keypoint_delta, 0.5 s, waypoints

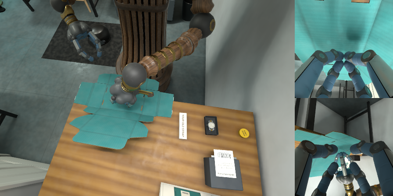R -311 635 521, 46 63 -63, 83 -55 6, 46, tips 0 -33 178, 33 0 178, 0 33 179, -33 0 179. L -158 676 286, -36 93 11, 56 30 -77, 9, tips 0 14 179, 14 1 179, 0 -14 179, -14 0 179. Base. Camera 1531, -3 92 39, 100 4 0

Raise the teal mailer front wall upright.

R431481397538489504530485528t500500501i500500500m500500500r500500499 L490503552505489424509507420t500500500i500500500m500500500r501501500 B500500500
